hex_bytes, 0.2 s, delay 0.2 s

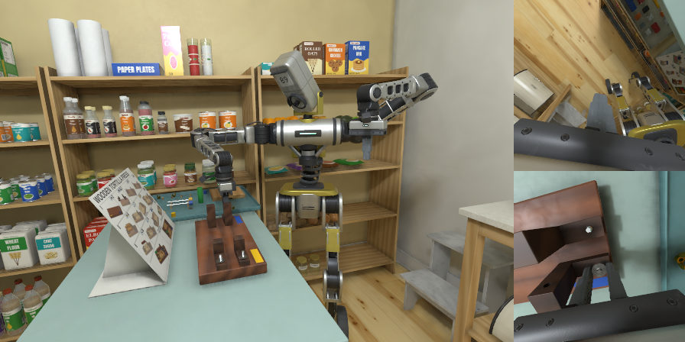R -142 366 1031, 0 100 -1, -25 1 97, 23. L 373 152 911, 0 100 0, -77 0 63, 0. Base. Camera 439, -1 20 98, 100 4 0

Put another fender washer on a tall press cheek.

800801846800800800D5A800800800800800800FFF800800800
